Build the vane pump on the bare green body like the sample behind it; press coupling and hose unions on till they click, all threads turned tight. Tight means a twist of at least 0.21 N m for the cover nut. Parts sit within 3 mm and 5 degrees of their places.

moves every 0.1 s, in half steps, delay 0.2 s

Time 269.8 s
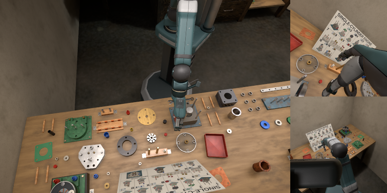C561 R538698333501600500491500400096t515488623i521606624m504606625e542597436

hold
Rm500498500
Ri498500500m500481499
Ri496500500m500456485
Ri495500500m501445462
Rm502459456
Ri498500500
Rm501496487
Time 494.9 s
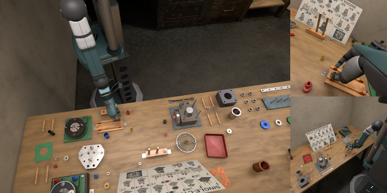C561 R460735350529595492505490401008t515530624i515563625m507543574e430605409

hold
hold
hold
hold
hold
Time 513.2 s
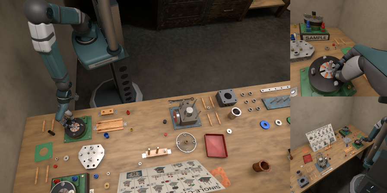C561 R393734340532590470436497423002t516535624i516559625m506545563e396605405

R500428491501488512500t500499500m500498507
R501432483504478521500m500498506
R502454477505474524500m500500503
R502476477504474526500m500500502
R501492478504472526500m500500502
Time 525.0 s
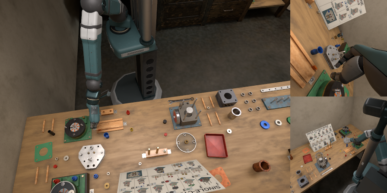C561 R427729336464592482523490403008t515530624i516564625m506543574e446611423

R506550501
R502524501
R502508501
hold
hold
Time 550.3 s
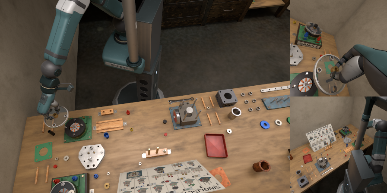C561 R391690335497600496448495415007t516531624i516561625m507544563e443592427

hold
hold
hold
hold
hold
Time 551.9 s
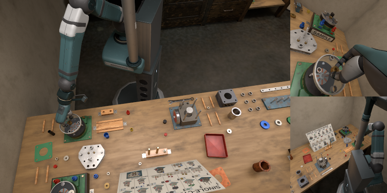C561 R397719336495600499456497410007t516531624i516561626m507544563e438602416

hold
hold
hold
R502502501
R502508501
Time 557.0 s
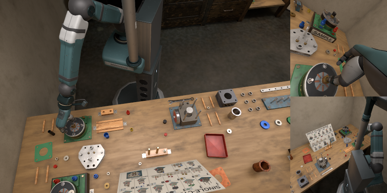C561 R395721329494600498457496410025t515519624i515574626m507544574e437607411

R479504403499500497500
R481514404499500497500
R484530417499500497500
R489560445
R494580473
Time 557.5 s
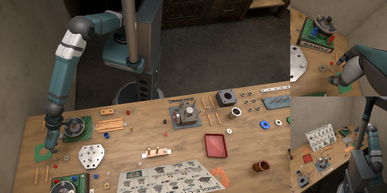C561 R390722301499600499457499410025t516519624i515574626m507544574e433629397

R498574490
R501554498
R499526502
R499508502
R500500500498502499500
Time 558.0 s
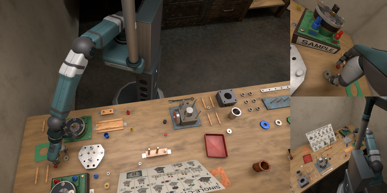C561 R389738296499600499457499410025t516519624i515574626m507544574e431641393

hold
R499500502500500500500
R499504502
R499524502
R499542502
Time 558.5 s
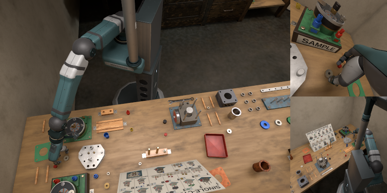C561 R388739296499600498456498410025t516519624i515574626m507544574e431642393

R499546502
R500536500
R500518500
hold
hold
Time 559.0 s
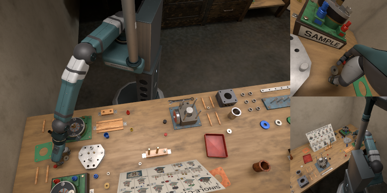C561 R388749296499600499456498410025t516519624i515574626m507544574e430649391

hold
R500500500
Rt500506500i500494500
hold
Ri500493500
Rt499504500i500493500
Rt499504500i500493500
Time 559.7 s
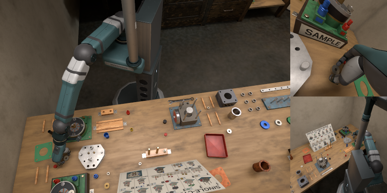C561 R388749296499600498456498410017t516524624i515569626m507544574e430649391

Rt499504500i500493500
Rt500503499i500495498
Rt501508498i501491497m500500498
Rt502514496i502487495m500500497
Rt502515496
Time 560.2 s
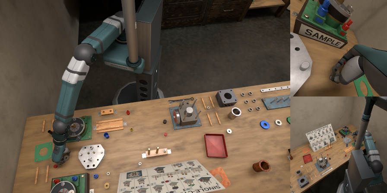C561 R388749296499600498456498410014t515525625i515564626m507544574e430649391

R501492503i502487496m500500497
R508466506m500500497
R520442515500498500500m500500497
R545438533500496500500m500500497
R568446550500494500500
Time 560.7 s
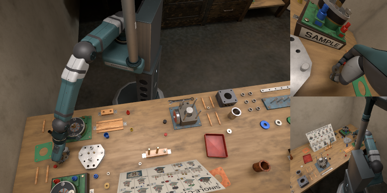C561 R389745297499600498457498410012t516527624i515563625m507544570e431646392

R579450559500492500500m500500497
R579448559502492501500
R579446559503492499500m500500497
R580444557503492499500
R578442556503490499500
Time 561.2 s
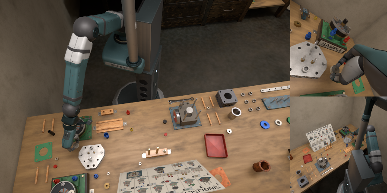C561 R407730310499600497463497407012t516527624i515563625m507544566e439621399

R573444552502490501500t500513497m500501498
R562454543500492500500
R545468531501494498500
R524482515
R509494504
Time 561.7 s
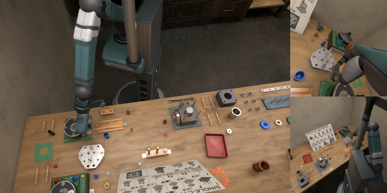C561 R426716324499600497470497405013t515527624i515563625m507545562e450600413

R503500499
hold
hold
hold
B504500501
B514500504
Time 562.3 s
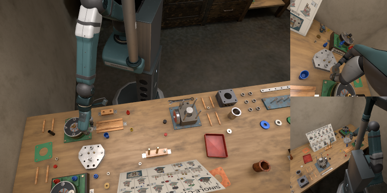C561 R427715325499600498471498404013t515527624i515563625m507545562e450600413

Rt501514496 B528500507
B541500510
B552500512
B559501514
B562501516
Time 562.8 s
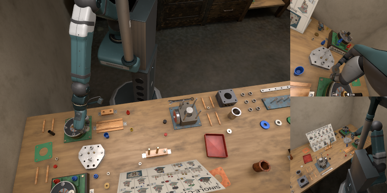C561 R420715327499600498472498404013t515527624i515563625m507545562e441600416

B561501515
B556501513
B549501512
B539500509
B527500505
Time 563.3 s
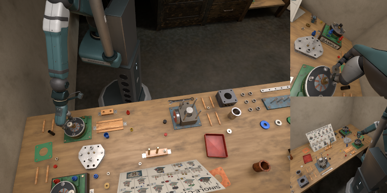C561 R396715333500600498478498403013t515527624i515563625m507545562e413600422

B513500503
hold
hold
hold
hold
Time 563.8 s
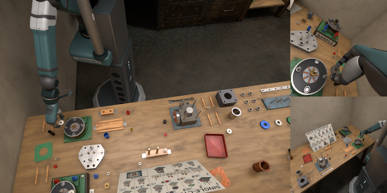C561 R387715334500600498480498402013t515527624i515563625m507545562e402600425

hold
hold
R496522500500502500500
R488542501501504498500
R489548500499504497500
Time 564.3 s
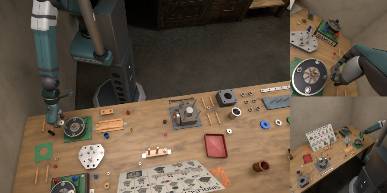C561 R387715334499600498480498402013t515527624i515563625m507545562e402600425

R496540500
R499524502
R499508502500500500500
hold
hold
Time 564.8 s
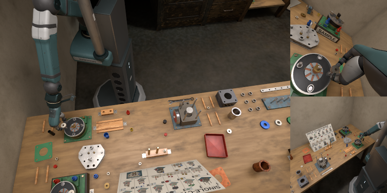C561 R386725334500600498477498403013t515527624i515563625m507545562e400605419

R500506500
R499514502502498501500
R499518502
R500516500t502513497
R500514500
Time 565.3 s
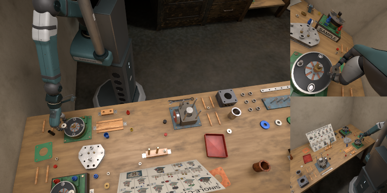C561 R386727335500600499478499402013t515527624i515563625m507545562e400606418

R500512500
hold
hold
R501500503
hold
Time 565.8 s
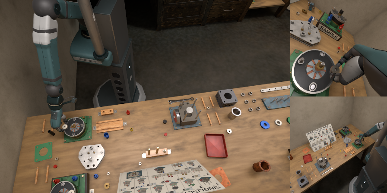C561 R385730334500600499478499402013t516527624i515564625m507545562e400608417

Rt501510497i502490497
Rt500503499i500496499
Rt500499500i500501500
Rt500496500i500503500
Rt500495500i500504500
R500500500
Rt500499500i500504500m500500501
Ri500502500m500499505
Rm500498507
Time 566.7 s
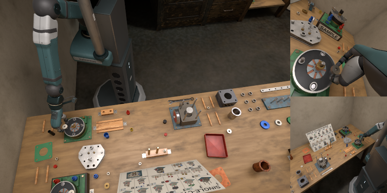C561 R386730335500600499478499402020t516522624i515569626m507545562e400608417

R500502500m499498508
R498506499499500502500m499500506
R480506491499502502500m500500505
R465502485500506500500m500500502
R484500486500502500500m500500502
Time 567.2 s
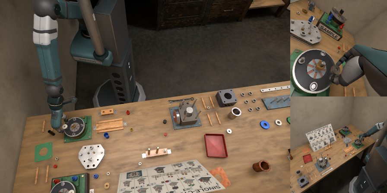C561 R385731334500600498478498402020t516523624i515571626m506543572e399609416

R514500493t500502500
R527498494500496500500
R526498492500496500500t504504501
R524500486498496499500t505506500
R523500488498496499500t506510500
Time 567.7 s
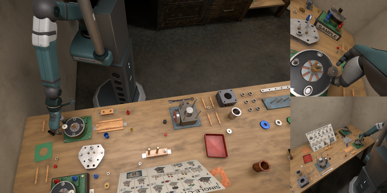C561 R385731332500600499478499402025t511517624i515571626m506543574e400610415

R523498517500496500500t507513499
R521498546t505513499
R503500543500500500500t501506499
R482500521500504500500t498498500
R474502508500506500500t497496500
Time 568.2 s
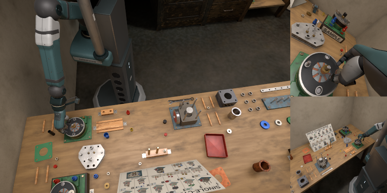C561 R390731335500600498481498402016t517526625i515571626m506543574e402608416

R472502509500506500500t498496500
R475500517500506500500i499494499
R476502515i500492498
R474502484502504501500i501490498
R476500455i501490498
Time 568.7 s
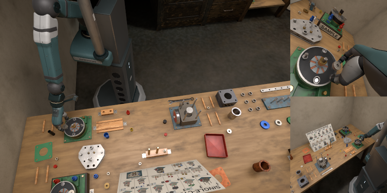C561 R385731339500600497477497403022t515523624i514577626m506543574e399607418

R496500459500500500500i500497500
R518500479500496500500i500502501
R527498494500494500500
R527498494
R524500486498496499500t507505500
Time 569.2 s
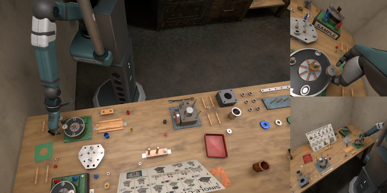C561 R383731332500600498477498403020t511521624i515569625m506543574e399610415

R522500486498496499500
R524498515500496500500t507511499
R523498547t504512499
R504498545500500500500t501505499
R482500521500504500500t498499500
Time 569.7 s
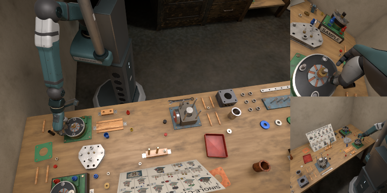C561 R390731333500600499481498402019t517523624i515570625m506543574e402608416

R473502506500506500500
R470502509500506500500t498497501
R472500518500506500500i499495499
R477502523500506500500t499499500i499492499
R486502516i499490499
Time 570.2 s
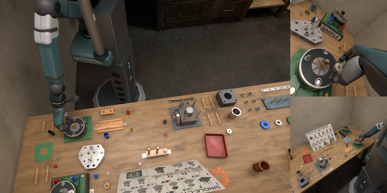C561 R386731337499600498478497402021t516524624i516576626m506543574e400607417

Ri500489499
Ri501490499
hold
hold
Ri502493499
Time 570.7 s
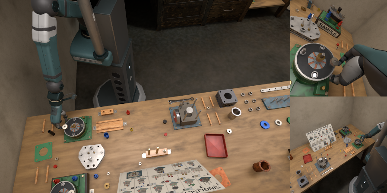C561 R383731340499600497476497403020t515523624i514572626m506543574e399606418

hold
hold
R491500470
R486500443i501494498
R499500452502498501500i500499499
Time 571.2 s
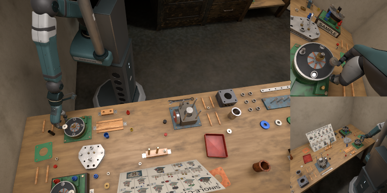C561 R383731340499600498476497403019t515523624i515569625m506543574e398607418

R520500480500496500500i499504501
R528498495500496500500i499506501
R527498494500496500500t505503500
R523498484500496500500
R522498486498496499500t508508500
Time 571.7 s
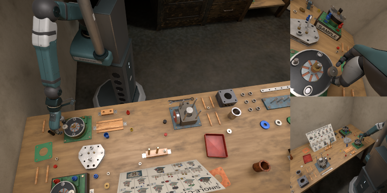C561 R384731332500600498478498402022t510519624i515568625m506543574e399610415

R523500517t507511499
R522500549498498499500t504512499
R503498543500500500500t500504499
R482498521500504500500t498499500
R473502508t497497500
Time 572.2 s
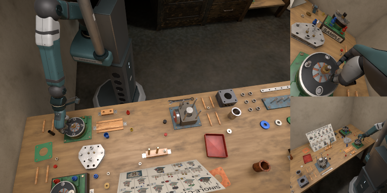C561 R390731337500600498481498402016t518526624i515570625m506543574e402607417

R472502509500506500500i499497500
R473500517500506500500i499494500
R474500515502506501500i500492499
R474502484i501489499
R477500453i501490499
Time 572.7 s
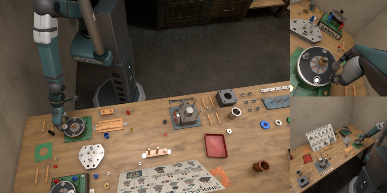C561 R384731339499600497477497403022t515523624i514577626m506543574e399607418

R497500457500500500500i500497500
R517500481500496500500i500502500
R527498494i500503500
R525500493500496500500
R524500486500496500500t506505500
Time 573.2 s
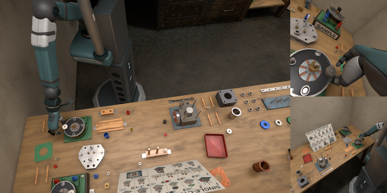C561 R383731332500600498477498403020t511521624i515568625m506543574e399610415

R524500486498496499500t508508500
R526500516498496499500t508511500
R521500546t505512499
R502498545500502500500t500504499
R482498521500504500500t498499500
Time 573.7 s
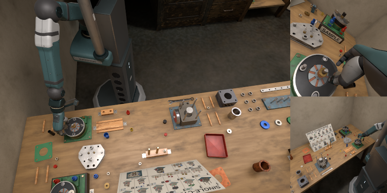C561 R389731332500600498481498402021t517521625i515570625m506543574e401610415

R473502506500506500500t497497500
R470502509i499497500
R472500518500506500500
R475500517i499493499
R474502484502504501500i500490499
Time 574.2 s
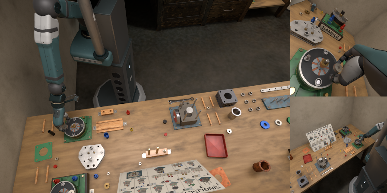C561 R386731337499600497478497402021t516524624i516576626m506543574e400607417

R477500453i500490498
R497500457500500500500i500497499
R517500481500496500500i500501500
R527498494500494500500i500503501
R526500492
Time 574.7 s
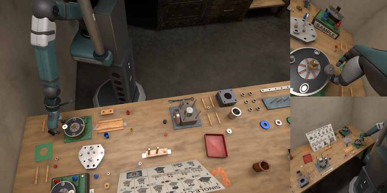C561 R381731332500600498476498403018t514522624i515568624m506543574e398610415

R524500485498496499500t506504500
R523500488498496499500t507508500
R523500517500496500500t507512500
R521500546t504512499
R503498543500500500500t500504500
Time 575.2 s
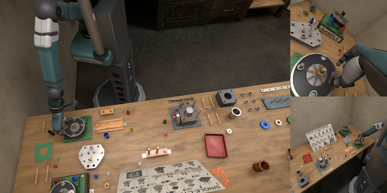C561 R388731331500600498481498402024t516518625i515571625m506543574e401610415

R482498521500504500500t498499500
R473502508500506500500t497497500
R472502509500506500500
R475500517500506500500i500494499
R480500522i500492499
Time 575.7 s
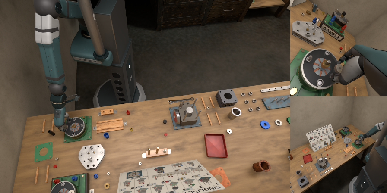C561 R388731337499600498479498402020t516524624i515575626m506543574e401607417

R486500516i500490499
R494500508500502500500i501489498
R498500504i501490498
Ri501491498
Ri501492499
